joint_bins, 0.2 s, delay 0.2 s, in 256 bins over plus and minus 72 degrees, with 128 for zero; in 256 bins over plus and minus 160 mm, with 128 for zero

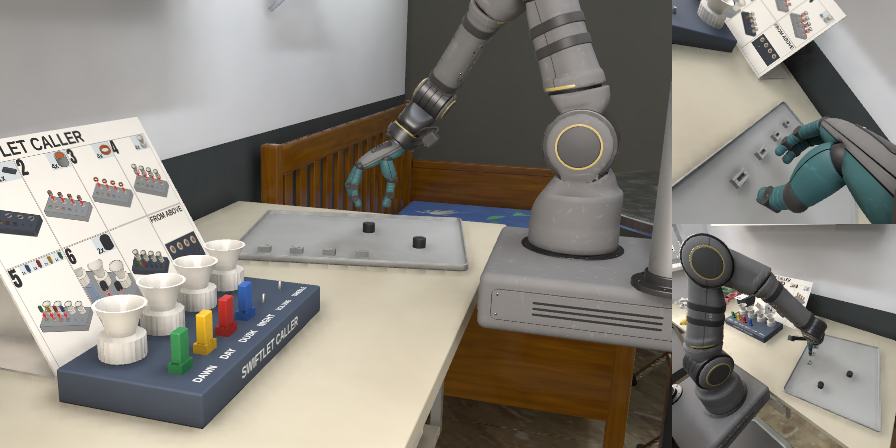R joints 4 12 -32 128 68 38 -106, 415 -138 109, 0 1 -100, 96 28 0, 38, tips 12 14 105, 20 65 105, 6 65 105. Torso joints 532. Base. Camera 68 1139 395, 30 -92 -24, -95 -31 1

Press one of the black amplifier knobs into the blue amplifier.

137 138 129 126 134 133 115 120 128 128 128 128 128 128 128 128 128 128 128 128 128
